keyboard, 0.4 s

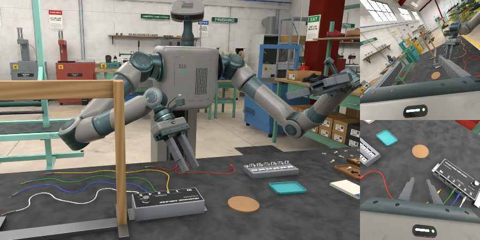R 39 371 915, 47 78 -42, -67 0 -74, 40. L 412 121 969, -82 7 -57, -50 42 76, 128. Camera 439, 0 23 97, 100 -2 0

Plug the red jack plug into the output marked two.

R> d23 w16 q17
